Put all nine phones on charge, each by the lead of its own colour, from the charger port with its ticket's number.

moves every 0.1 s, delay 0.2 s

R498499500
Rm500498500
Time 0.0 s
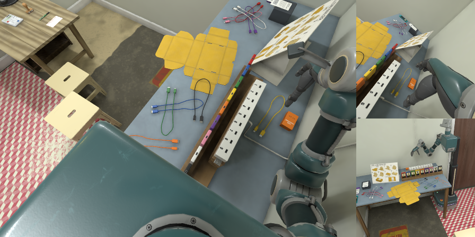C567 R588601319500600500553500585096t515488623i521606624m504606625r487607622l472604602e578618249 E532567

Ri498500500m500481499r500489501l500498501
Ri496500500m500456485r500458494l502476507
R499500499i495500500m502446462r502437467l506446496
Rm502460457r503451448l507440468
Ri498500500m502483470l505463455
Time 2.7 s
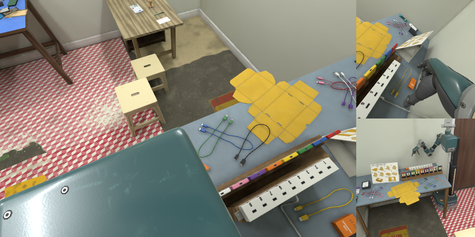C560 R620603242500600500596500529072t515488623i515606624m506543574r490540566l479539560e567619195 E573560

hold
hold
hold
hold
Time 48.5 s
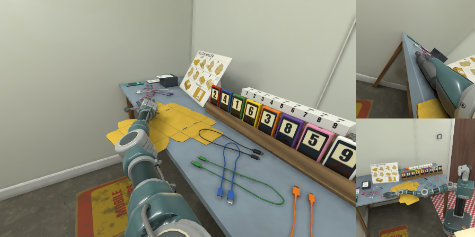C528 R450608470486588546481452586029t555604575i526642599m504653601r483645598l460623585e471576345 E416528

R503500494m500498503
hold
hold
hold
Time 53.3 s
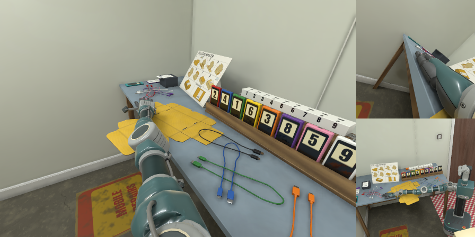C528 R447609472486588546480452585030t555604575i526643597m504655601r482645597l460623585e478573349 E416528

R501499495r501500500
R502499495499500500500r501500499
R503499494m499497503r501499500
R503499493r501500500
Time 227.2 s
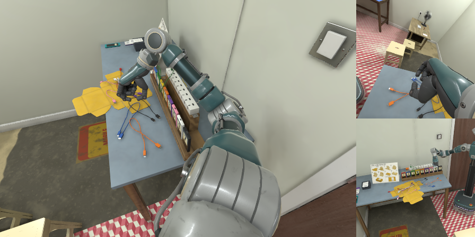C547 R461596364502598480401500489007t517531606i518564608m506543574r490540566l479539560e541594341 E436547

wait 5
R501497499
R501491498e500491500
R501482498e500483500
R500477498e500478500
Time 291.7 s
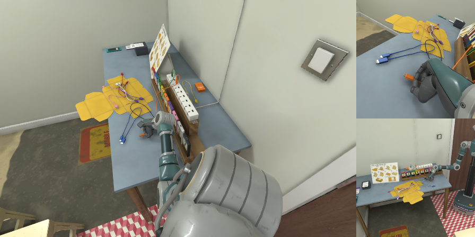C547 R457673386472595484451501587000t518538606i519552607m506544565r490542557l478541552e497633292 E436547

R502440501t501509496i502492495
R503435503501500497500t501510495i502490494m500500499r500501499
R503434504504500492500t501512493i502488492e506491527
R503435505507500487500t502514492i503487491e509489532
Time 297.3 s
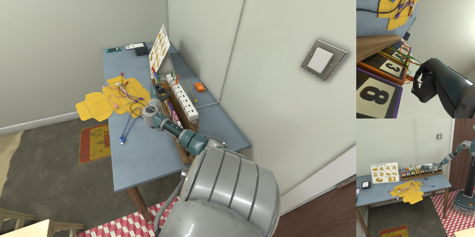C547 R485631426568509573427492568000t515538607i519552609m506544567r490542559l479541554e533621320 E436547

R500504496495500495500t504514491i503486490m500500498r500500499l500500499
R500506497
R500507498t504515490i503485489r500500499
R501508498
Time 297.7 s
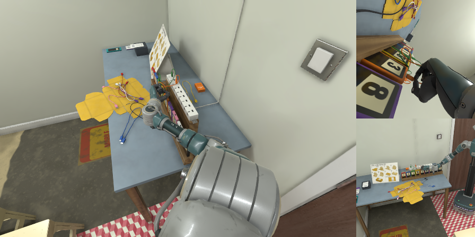C547 R485631425568508573427499568000t516538607i519552609m507544565r490542558l479541553e533620321 E436547

R501507498t504517489i503484488m500500499r499501499l500501499
hold
hold
R501505498t504518488i503483487m500501499r500500499l500500499
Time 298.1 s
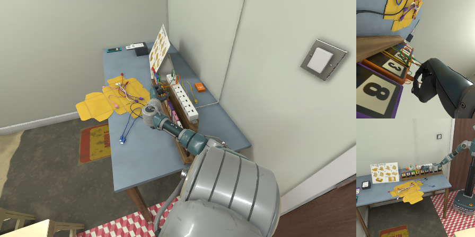C547 R485631426568508573427499568000t516538607i519552609m507544564r489543557l478542552e533620321 E436547

R500503498
R500501499t503512492i502489491m500500502r500499501l501499501
R500500499t502502497i500501497m500500506r500498504l501498505
Rt502494499i499510499m500498508r500498508l500499505
R501500498t502492500i498511500m500499508l500499503
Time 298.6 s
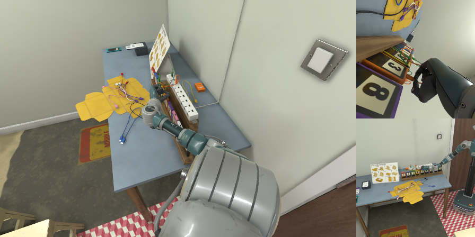C547 R485631426568508573427499568000t516538606i519553608m507545566r490542558l478541553e533620321 E436547

Rt501492501i498510501m500498504r500500504l500500502
Rt501494501i499504500m500500502r500500502
Rm500500501l501500502
Rt500501500i500499500r500500501
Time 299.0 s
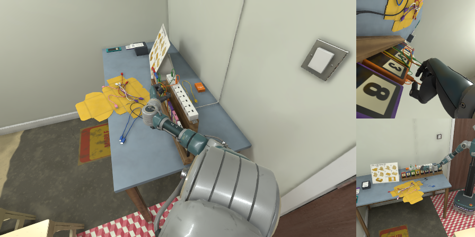C547 R485632425568509573427500568009t518529606i518564608m507543573r490540565l478540557e534620320 E436547

hold
Rl500500501
R499497497
R493491492498500501500l500499501
R487484486496499503500e500499502
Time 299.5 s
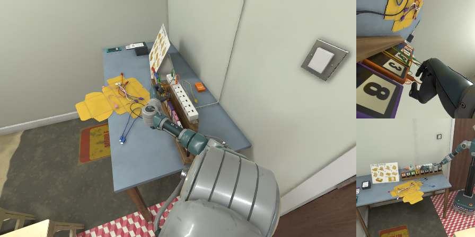C547 R485631425568508573427500568008t518530606i518563608m507543574r490540566l478540559e534620320 E436547

R483479483490495509500e504497503
R483478483482492516500e506494505
R483478486476490520500e505491509
R482481487473489522500e503488513
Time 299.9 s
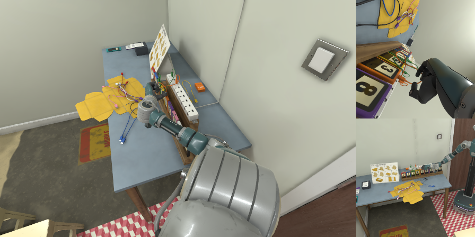C547 R479625419561527574423500564007t518531606i518563608m507543574r490540566l478539560e535619321 E436547

R479486487470488521500
R476489487469488520500
R472494485469488519500
R470500484468489517500
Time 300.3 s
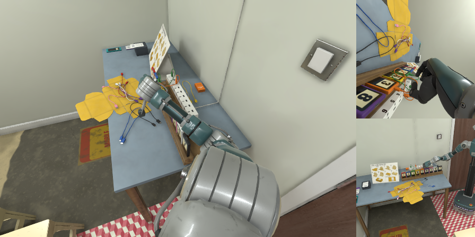C547 R469621414536570561413501550008t518531606i518563608m507543574r490540566l478539560e534614327 E436547

R469511483469489515500
R468521483471489513500
R467532483473490511500
R468539484476492509500
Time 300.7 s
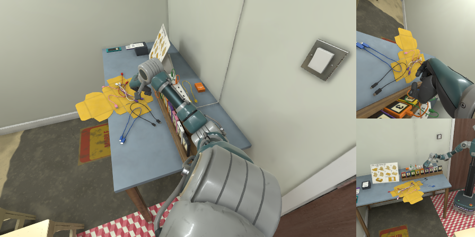C547 R457624407513594532407501537008t518531606i518563608m507543574r490540566l478539560e528611331 E436547

R469546483478493508500
R471548483480493506500
R473548484482494505500
R476546486483494504500
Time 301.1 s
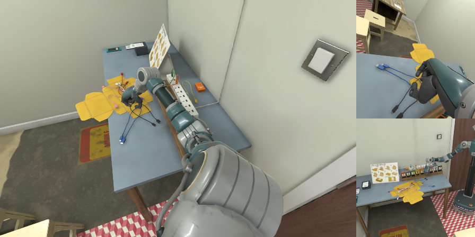C547 R442644398499600495403501524008t518531606i518563608m507543574r490540566l478539560e513611332 E436547

R481542486485495504500
R486536487488496503500
R492530487493498501500
R495523489497499500500
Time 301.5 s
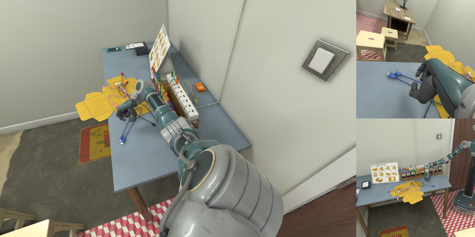C547 R434661393496597474401500517008t518531606i518563608m507543574r490540566l478539560e502608333 E436547

R499513492
R501504496500500500500
hold
hold
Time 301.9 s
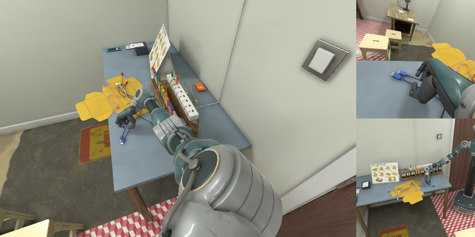C547 R432669389496595470401500515008t518531606i518563608m507543574r490540566l478539560e496605333 E436547

hold
hold
R501498498
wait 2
R500504492
R500510487500501501500
R499515485500502501500
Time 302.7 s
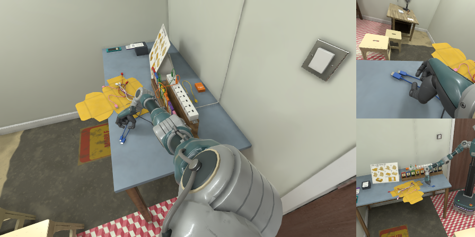C547 R432670389496595470401500515008t518531606i518563608m507543574r490540566l478539560e496606333 E436547

R499516488
R500515492500501500500
R500512495500501500500
R500506498
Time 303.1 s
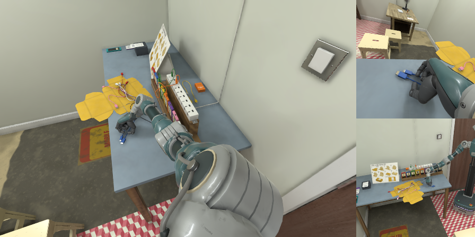C547 R431677385494595469401500517008t518531606i518563608m507543574r490540566l478539560e497610329 E436547

R501502498
R500500495i500500501
R499500491
R499500488
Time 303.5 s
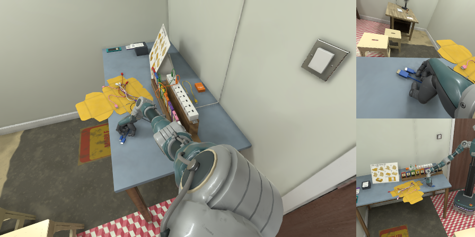C547 R431678384494595469402499518007t518531606i518563607m507543574r490540566l478539560e497610329 E436547

R499500487
R499502491i500501501
R500503495
hold
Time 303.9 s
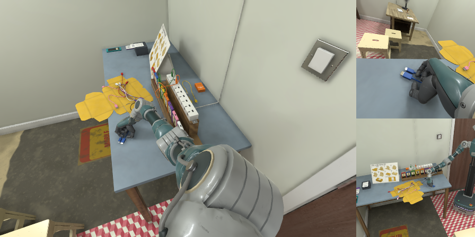C547 R430678381494595470402499518007t518531606i518563607m507543574r490540566l478539560e499614327 E436547

hold
Ri499501501
Rt499504501i500496501
hold
R501503497t500504500i501495500
Rt500503500i501494500
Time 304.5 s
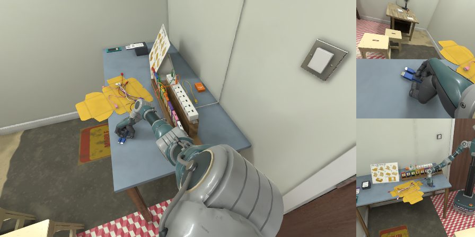C547 R430678381494595470402499518005t518532606i518561608m507543574r490540566l478539560e498614327 E436547

hold
Ri500495500
Rt499502501i500495500
Ri501495500
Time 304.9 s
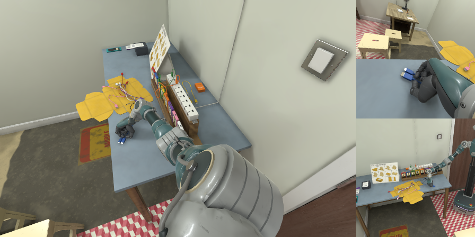C547 R430678381494595470402499518000t518536606i519556608m507543574r490540566l478539560e498614327 E436547

Rt500503500i501495499
Rt500503500i500499500
Rt500502499i500497498
Rt500503498i501495497m500500498r500500497l501501498
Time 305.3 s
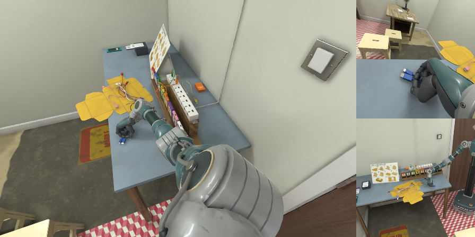C547 R430678381494595470402499518000t518537606i519552608m507543574r490540566l478539560e498614327 E436547

Rm500500497
R501503497t500504498m500500497r500500497l501500497
Rt500505498i501495497m500500497r500500497l500500498
Ri501494497m500500497l500500498
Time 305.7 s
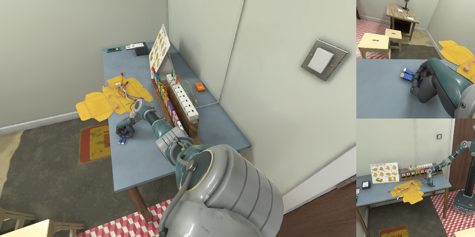C547 R430678381494595470402499518000t518537606i520552607m507543572r490540564l479540558e498614327 E436547

Rt500506498m500500497r500500497l500500498
hold
Rt500507497i500493496m500500497r500501497l501501498
hold
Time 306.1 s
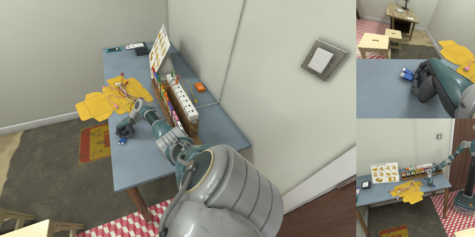C547 R430678381494595470402499518000t518537605i521551607m507543568r490540561l479540555e498614327 E436547

R501495497t500508496i499492495m500501498l500501499
R502484498i498493496m500501500r500501500
R501470499503500500500t500507497m500500502r500501501l500500501
R502459499506501499500t500506497i498494497
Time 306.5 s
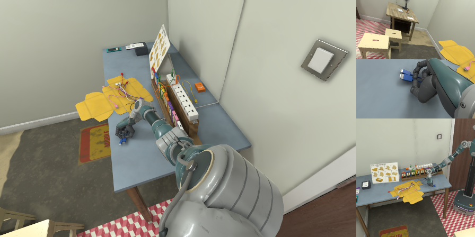C547 R430678381494595469402500518000t518537606i523551607m507544565r490541558l479541553e499614327 E436547

R502455498513502497500t500504498i497497498r500500501e519512492
R501455498522504495500i498496498m500500501r500499502l500499501e522514489
R500455496528505493500m500500502l500499502e522512489
R500452495530506493500t502505498i501495497e518507492
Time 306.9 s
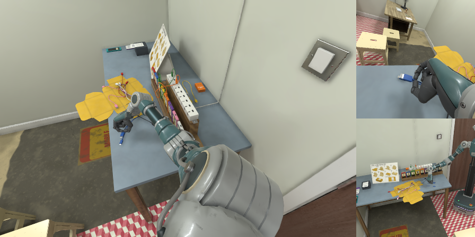C547 R430663381496598479402500519000t516537606i520551608m507544567r490542559l478541554e506618324 E436547

R499450496530507492500t502506498
R499449497530508492500t502507497i501494496
R499449498529508491500i501493496
R500449498528509490500t502508496
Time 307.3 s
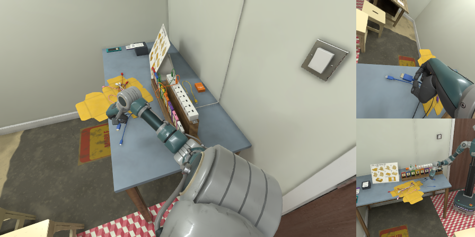C547 R431642382507596526404499529000t516537606i519551608m507543569r490541561l478540556e514622321 E436547

R500448499527510490500i502492495
R499447500525511490500t502509495l501500499
R499446501523512489500t502510495i502491494m500500499
R500445501522513488500r500500499
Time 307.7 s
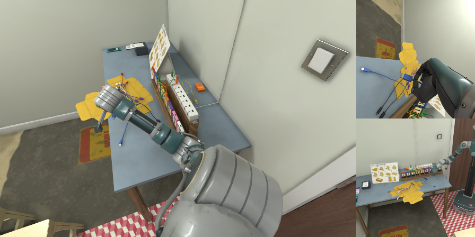C547 R431620383525577559409497542000t516537606i519551608m507543569r490541561l478540556e510619324 E436547

R500444502520514488500t502511494i502490493m500500498r500501499l500501499
R500443503518515489500m500501498r500501498l500501498
R500442504516515489500t503511494m500500497r500501497
R501442504514516490500m500500497l500501498
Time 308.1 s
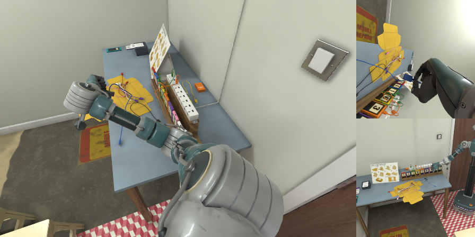C547 R432596385548552571418496557000t516537606i520551608m507544567r490541560l479540554e497610329 E436547

R502441505511517490500m500500497r499501498l500501498
R502441506509518491500m500501498r499501498e462465506
R505443509508519493500e460471497
R509450514506518494500t503514492i502488491e462478490
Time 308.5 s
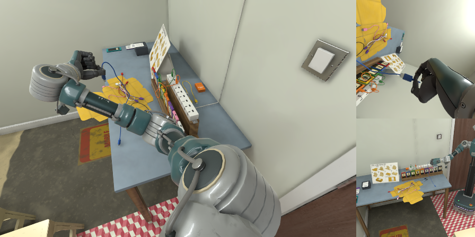C547 R433571387570530565434495575000t516537606i520551608m507544564r490542557l478541552e482597333 E436547

R514460519504517495500t503516491i503486490e472479493
R519472522503515497500t503516490i503485489e486478502
R521480523502512498500t503517490
R519486520502510499500t504517489i504484488
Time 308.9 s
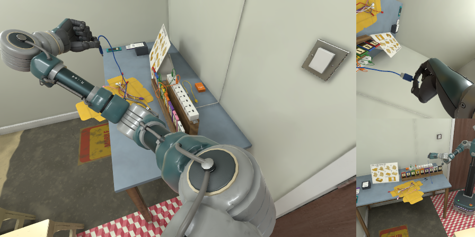C547 R438552394587520546455493589000t516538606i519551608m507545563r490543556l478542551e471587331 E436547

R513490513501507500500t503514492i503487491l500500499
R505495504501503500500t502511494i502489493m500501499r500501499
hold
hold
